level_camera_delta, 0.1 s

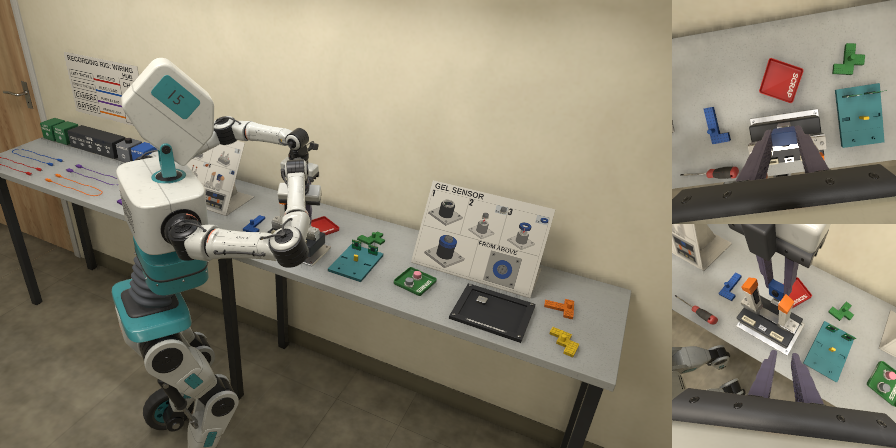R -88 968 1646, 5 90 44, 99 0 -11, 27. L -102 1007 1826, 5 99 10, 88 1 -48, 41. Base. Camera 1178, 1 51 86, 100 -2 0

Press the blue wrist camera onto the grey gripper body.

R500500500 L500511499500500500490
